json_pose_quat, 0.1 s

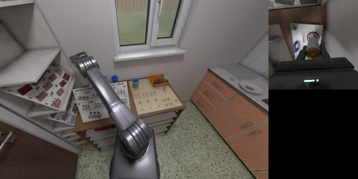R 654 459 174, 0 0 -100, 97 26 0, 45. Base. Camera -87 5 777, 69 1 -72, 2 -100 0
{"arm": {"position": [0.654, 0.459, 0.174], "rotation": [0.003, 0.610, 0.792, 0.000], "gripper": 0.045}, "base": [0.000, 0.000, 0.000]}

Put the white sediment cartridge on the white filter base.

{"arm": {"position": [0.653, 0.459, 0.152], "gripper": 0.036}}
